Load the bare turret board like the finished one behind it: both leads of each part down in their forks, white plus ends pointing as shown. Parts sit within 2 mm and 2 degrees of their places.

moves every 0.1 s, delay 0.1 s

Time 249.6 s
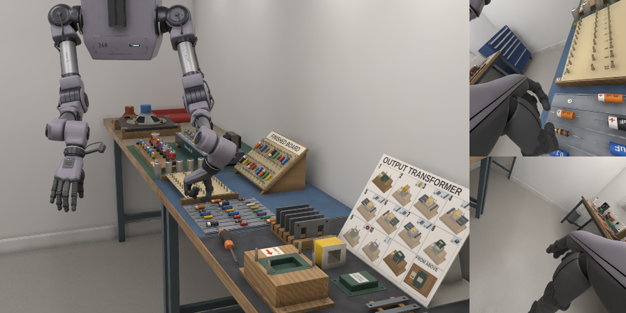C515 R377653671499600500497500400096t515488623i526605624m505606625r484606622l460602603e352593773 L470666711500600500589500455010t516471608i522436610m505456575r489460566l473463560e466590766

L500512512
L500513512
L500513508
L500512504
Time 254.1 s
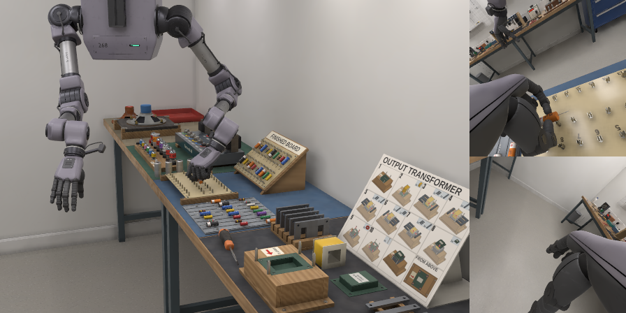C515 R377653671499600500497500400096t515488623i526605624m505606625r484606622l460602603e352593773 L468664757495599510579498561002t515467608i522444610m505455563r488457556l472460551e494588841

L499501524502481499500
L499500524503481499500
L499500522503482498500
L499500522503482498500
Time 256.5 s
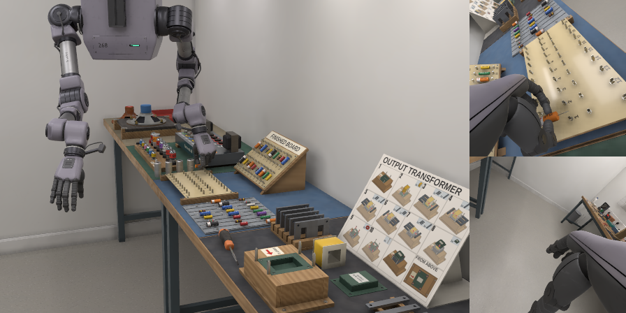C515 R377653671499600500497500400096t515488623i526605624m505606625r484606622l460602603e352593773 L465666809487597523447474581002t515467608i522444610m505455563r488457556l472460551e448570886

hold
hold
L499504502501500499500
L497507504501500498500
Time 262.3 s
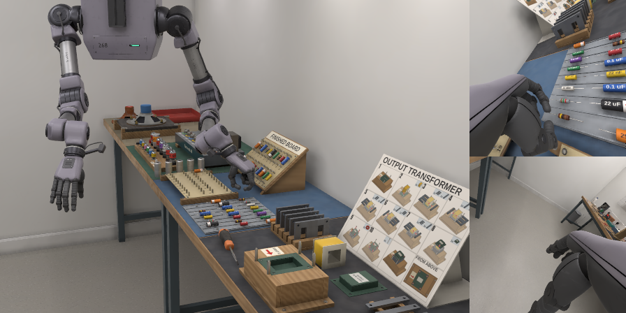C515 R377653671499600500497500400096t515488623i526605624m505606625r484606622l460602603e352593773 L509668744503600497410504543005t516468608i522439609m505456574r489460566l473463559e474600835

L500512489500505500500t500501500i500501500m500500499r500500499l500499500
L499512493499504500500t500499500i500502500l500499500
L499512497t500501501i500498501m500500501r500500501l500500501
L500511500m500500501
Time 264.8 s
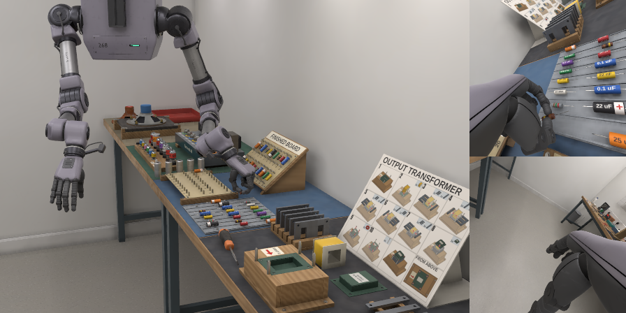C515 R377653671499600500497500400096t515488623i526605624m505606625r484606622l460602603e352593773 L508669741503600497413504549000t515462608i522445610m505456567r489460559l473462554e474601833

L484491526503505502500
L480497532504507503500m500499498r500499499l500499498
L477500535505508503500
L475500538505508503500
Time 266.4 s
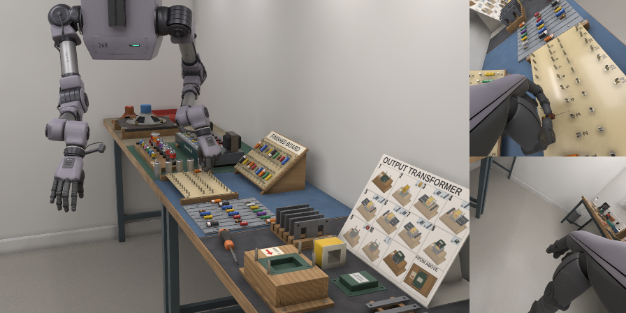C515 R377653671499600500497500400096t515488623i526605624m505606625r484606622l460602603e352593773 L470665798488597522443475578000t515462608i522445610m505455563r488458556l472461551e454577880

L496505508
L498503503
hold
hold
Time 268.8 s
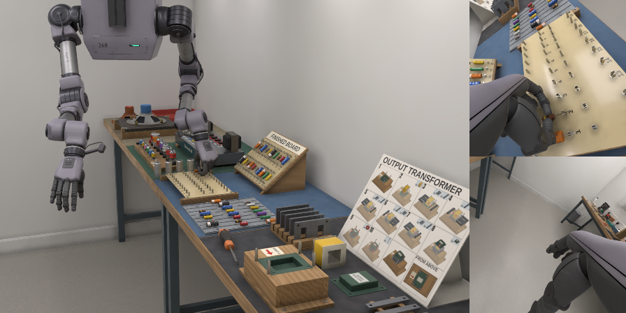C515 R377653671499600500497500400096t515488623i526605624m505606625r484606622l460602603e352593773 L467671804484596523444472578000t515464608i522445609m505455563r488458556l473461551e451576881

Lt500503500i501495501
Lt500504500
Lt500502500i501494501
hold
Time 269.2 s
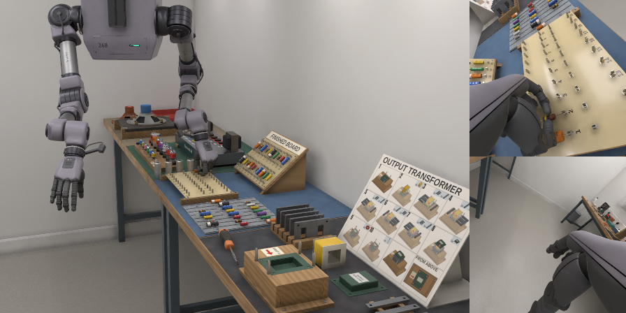C515 R377653671499600500497500400096t515488623i526605624m505606625r484606622l460602603e352593773 L467671804484596523444472578002t515467608i522443609m505455563r488458556l473461551e451576881

L500500500t500499500i501495502
L500497500
L500492500i500496502
L501485499m500500501r500500501l500500501
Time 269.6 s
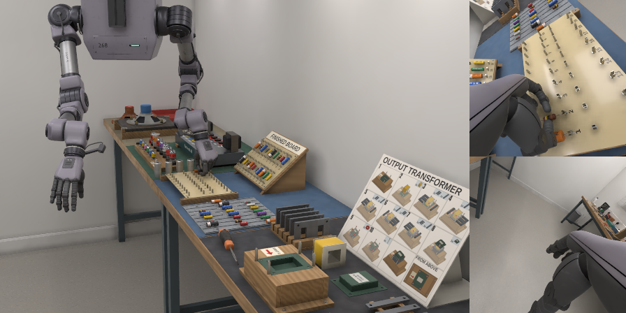C515 R377653671499600500497500400096t515488623i526605624m505606625r484606622l460602603e352593773 L467670804484596523444472578004t515467608i522439610m505455563r488458556l473461551e451576882

L501481498500502501500i500501499m500501505r500501505l500501504
L502485493499506501500t500501500i500502499m500500506l500501505
L504491488498509502500m500500506r500501506l500501505
L505496482496512502500m500500506r500501505l500500504
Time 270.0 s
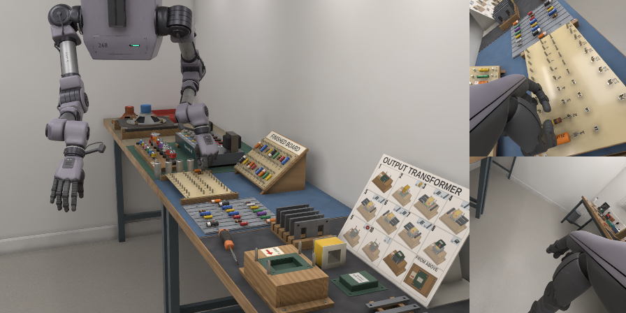C515 R377653671499600500497500400096t515488623i526605624m505606625r484606622l460602603e352593773 L467664802484596523448472581004t515467608i522439610m505456568r489459561l473462555e453573883

L506498480496515503500m500501505r500501504l500500503
L506500479496517503500r500500503
L506500478496517503500
L506500477495517502500
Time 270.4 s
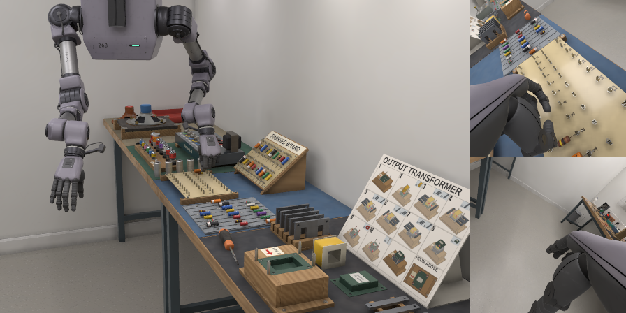C515 R377653671499600500497500400096t515488623i526605624m505606625r484606622l460602603e352593773 L470663794485597521468475592004t515467608i522439609m505457574r489460566l473462559e465574880

L506500477495518502500
L507500478496518502500
L507500477496518503500l500500501
L506499477496518503500
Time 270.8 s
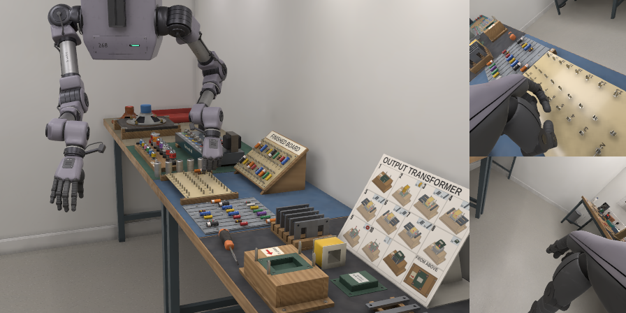C515 R377653671499600500497500400096t515488623i526605624m505606625r484606622l460602603e352593773 L473664785487597518493481598004t515467608i522439609m505457574r489460566l473462559e478576874

L506499477496518502500
L506500477496518502500
L507501477496518502500
L507500477496518502500
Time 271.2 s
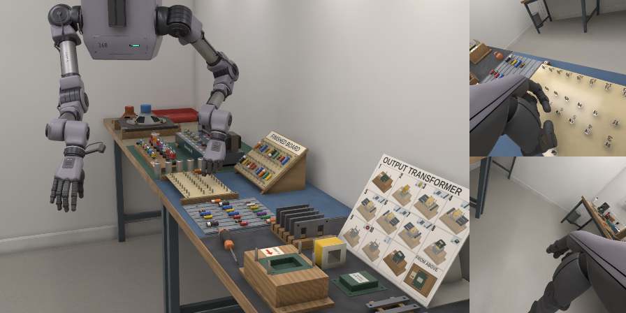C515 R377653671499600500497500400096t515488623i526605624m505606625r484606622l460602603e352593773 L475663775489598516519486597004t515467608i522439609m505457574r489460566l473462560e491576864

L507500477497518502500
L506500478497517501500
L506500478497518501500
L506499478497518501500
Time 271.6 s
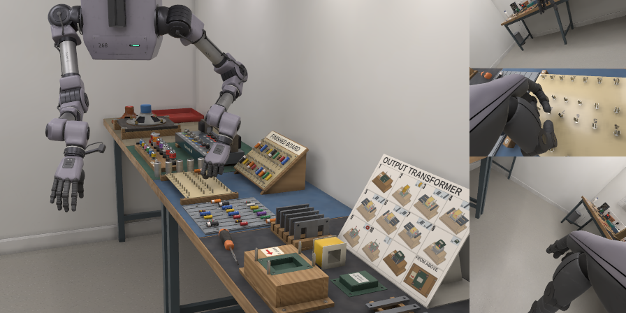C515 R377653671499600500497500400096t515488623i526605624m505606625r484606622l460602603e352593773 L478664766491599514543491590004t515467608i522439609m505457574r489460566l473462560e500577853

L507499477497518501500
L506500477496517501500
L506500478496518501500
L506500478497518501500
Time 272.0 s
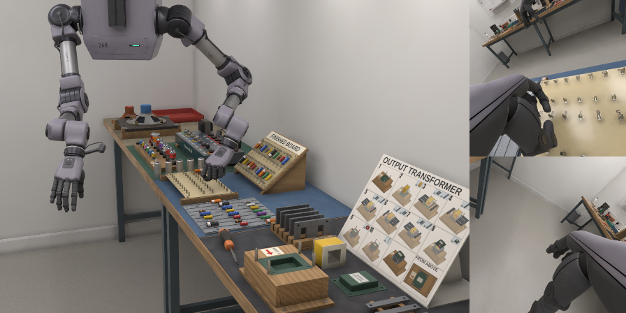C515 R377653671499600500497500400096t515488623i526605624m505606625r484606622l460602603e352593773 L481664756493599511565497576004t515467608i522439609m505457574r489460566l473462560e504579842

L507499477497518501500
L506500477497518501500
L506500478498518500500
L506500478498518500500
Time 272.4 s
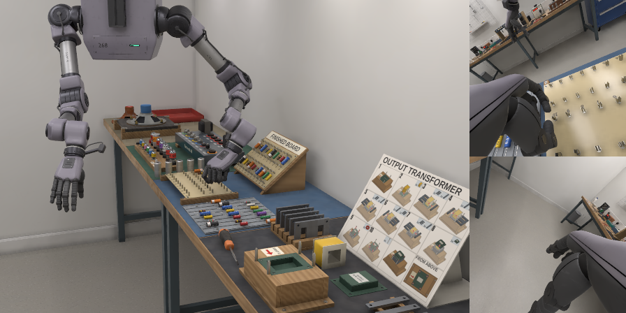C515 R377653671499600500497500400096t515488623i526605624m505606625r484606622l460602603e352593773 L484664747494599508582500557004t515467608i522439609m505457574r489460566l473462560e504584830

L506500477497518500500
L506500478497518500500
L506500478498518499500
L507500477498518499500
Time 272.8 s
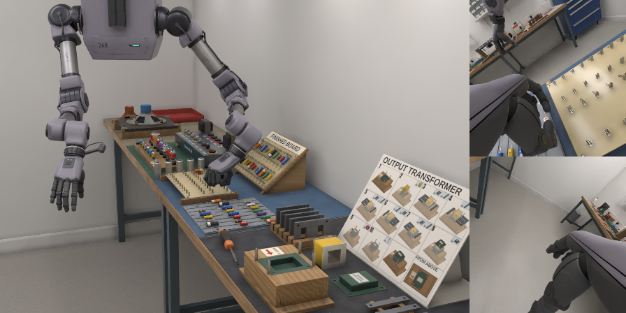C515 R377653671499600500497500400096t515488623i526605624m505606625r484606622l460602603e352593773 L487664738496600506594502533004t515467608i522439609m505457574r489460566l473462560e499589817

L506500477498518499500
L506500477498518499500
L506500477498519499500
L506501478498518499500
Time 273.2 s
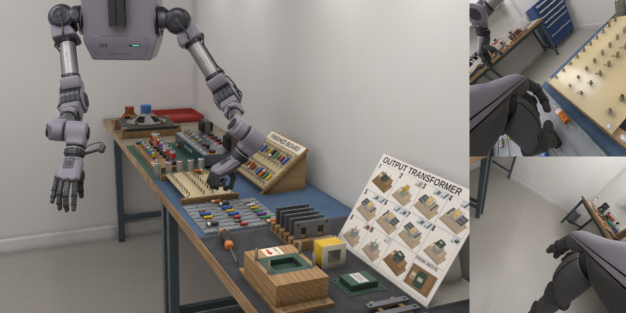C515 R377653671499600500497500400096t515488623i526605624m505606625r484606622l460602603e352593773 L489664728498600503600502508004t515467608i522439609m505457574r489460566l473462560e493592800

L505502480498517499500
L505503483499515499500
L504503487499512499500
L502504490499509499500
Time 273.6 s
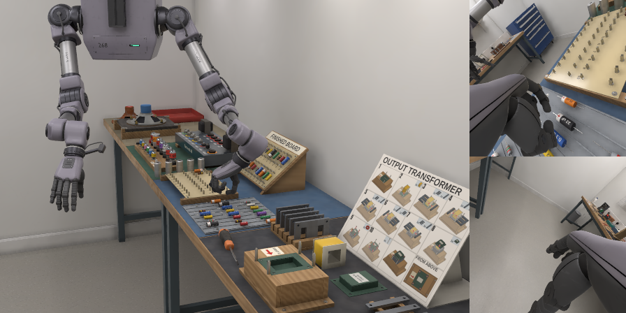C515 R377653671499600500497500400096t515488623i526605624m505606625r484606622l460602603e352593773 L492665720499600501599501485004t515467608i522439609m505457574r489460566l473462560e486591783

L502504494499506498500
L501503497500503499500
hold
hold
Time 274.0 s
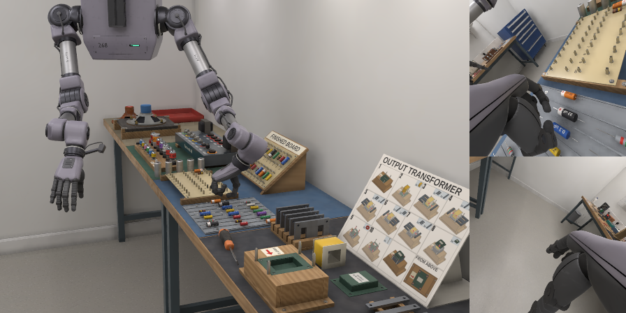C515 R377653671499600500497500400096t515488623i526605624m505606625r484606622l460602603e352593773 L492666718500600501597500477004t515467608i522439609m505457574r489460566l473462560e483588775

hold
L500500501t500502500i500498500
L500501501t500506500i500495500
L500501502t500509500i501491500
L499502502t500510501i501491500
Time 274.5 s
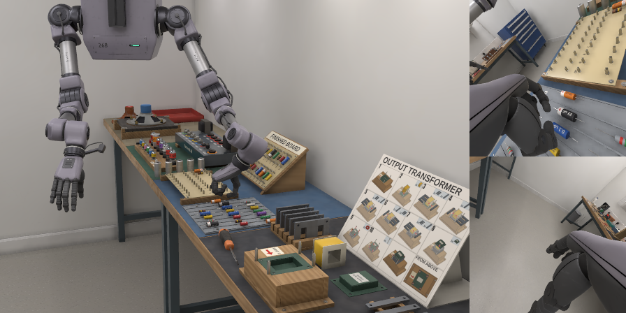C515 R377653671499600500497500400096t515488623i526605624m505606625r484606622l460602603e352593773 L493666718500600501597500478007t515469608i522437609m505457574r489460566l473462560e483588775

L500502503t500507500
L500504504
L500507508i500499500
L499511512
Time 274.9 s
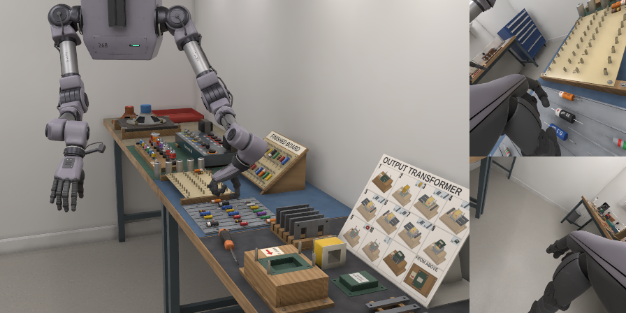C515 R377653671499600500497500400096t515488623i526605624m505606625r484606622l460602603e352593773 L492667719500600501597500478021t515479608i523429609m505457574r489460566l473462560e483589776

L498512512499500500500
L499513509
L499512504
L500511502
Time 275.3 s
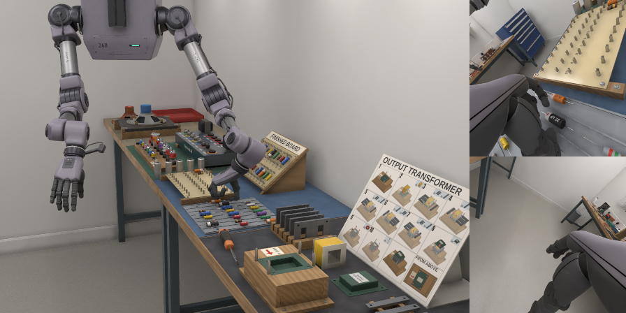C515 R377653671499600500497500400096t515488623i526605624m505606625r484606622l460602603e352593773 L492672724500600500597500478021t515479608i523428609m505457574r489460566l473462560e483591780

L500508500
L500506500
L499503499500502500500
L499501500500503500500
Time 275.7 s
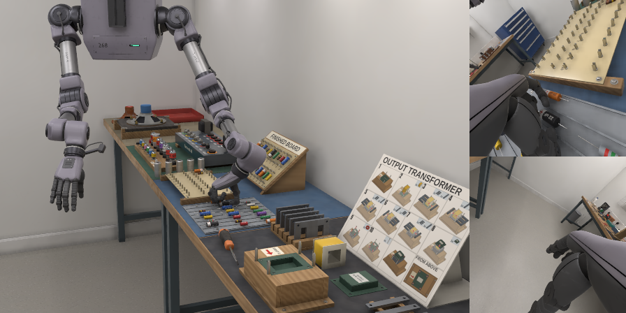C515 R377653671499600500497500400096t515488623i526605624m505606625r484606622l460602603e352593773 L492675724500600500597500478021t515479608i523428609m505457574r489460566l473462560e481590777

L500500500
hold
hold
hold
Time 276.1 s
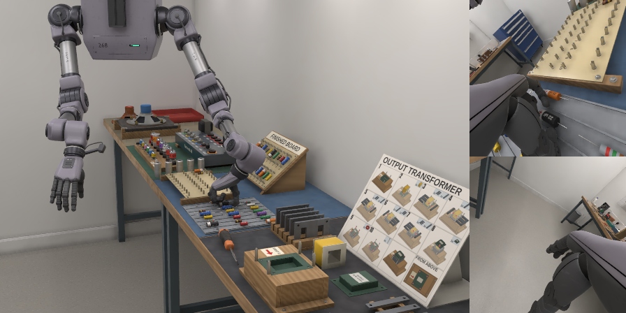C515 R377653671499600500497500400096t515488623i526605624m505606625r484606622l460602603e352593773 L492676724500600500597500475021t515479608i523428609m505457574r489460566l473462560e481590776

hold
Lt500497500i500503500
Lt500495500i499505500
hold
Li499505500
Li499505500
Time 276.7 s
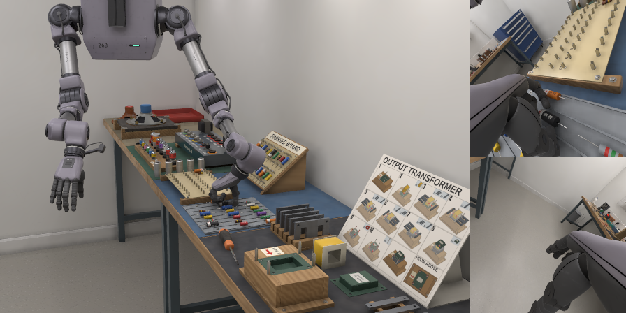C515 R377653671499600500497500400096t515488623i526605624m505606625r484606622l460602603e352593773 L492676724500600500597500475015t515475608i523433609m505457574r489460566l473462560e481590776

Lt500499500i499505500
Lt500498500i499505500
Lt500497500i499505500
Lt500496500i499505500
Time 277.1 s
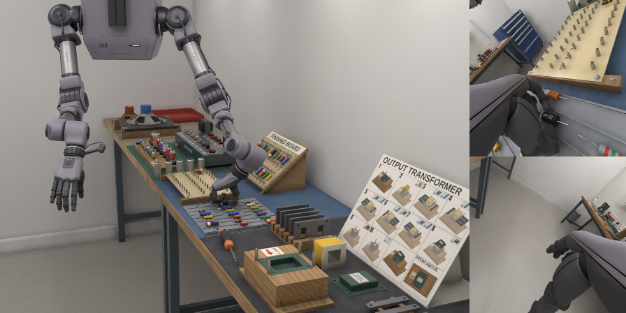C515 R377653671499600500497500400096t515488623i526605624m505606625r484606622l460602603e352593773 L492676724500600500597500475011t515474608i522438610m505457574r489460566l473462560e481590776

Lt500496500i499505500
Lt500499500i500501499
Lt501497499i500502498m500500499r500500498l500500498
Lt501495497i500505496m500500497r500500497
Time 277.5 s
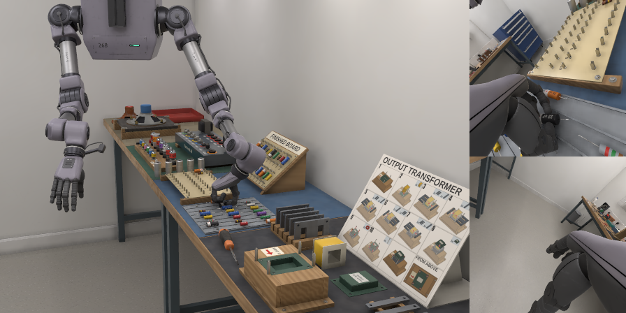C515 R377653671499600500497500400096t515488623i526605624m505606625r484606622l460602603e352593773 L492676724500600500597500475006t515471609i522443610m505457574r489460566l473462560e481590776

Ll500500497
L500498500t501493498i500507497m500500497r500500497
L500495500m500500497r500500497l500500498
L500491500m500500497l500500498
